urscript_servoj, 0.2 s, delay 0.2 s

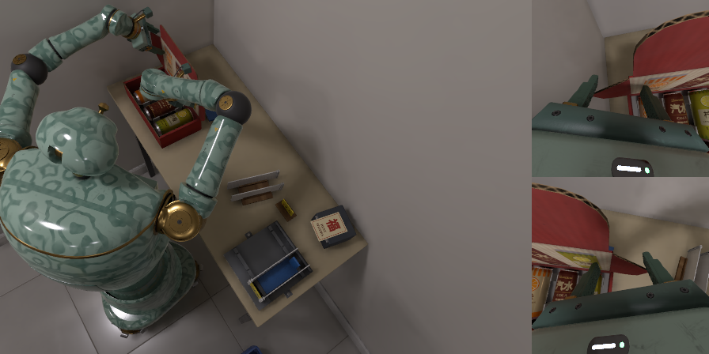R joints 125 11 -116 103 -138 113 69, 525 -110 210, 49 -46 -74, -39 -88 28, 76. L joints 94 26 -76 65 -119 68 -41, 716 117 208, 53 -39 -75, -79 -54 -27, 75. Torso joints 312. Base. Camera -178 -397 1250, 43 -1 -90, 27 -95 14
servoj([2.1809, 0.1946, -2.0223, 1.7996, -2.4029, 1.9693, 1.1966]) # right
rq_move(80) # right
servoj([1.6320, 0.4494, -1.3286, 1.1366, -2.0705, 1.1846, -0.7221]) # left
rq_move(81) # left
set_torso([0.312])
set_base([0.000, 0.000, 0.0000])

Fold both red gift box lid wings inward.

servoj([2.1620, 0.2070, -1.9607, 1.8198, -2.4641, 2.0209, 1.4555]) # right
rq_move(81) # right
servoj([1.6207, 0.4752, -1.2813, 1.1819, -2.0738, 1.2278, -0.4511]) # left
rq_move(82) # left
